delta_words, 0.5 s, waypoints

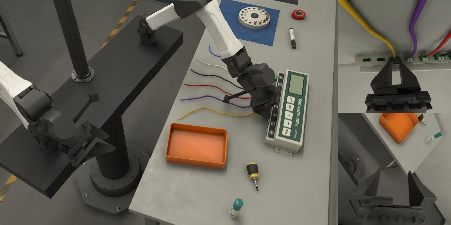R -170 832 513, 66 75 -6, 39 -41 -83, 75. L 376 939 705, 71 66 -24, 29 3 96, 19. Camera 966, 1 80 60, 100 -2 0

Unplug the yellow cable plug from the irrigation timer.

R right 0 L left 39 up 14 away 10 tipaway 5 cw 2 tipleft 4 close 10
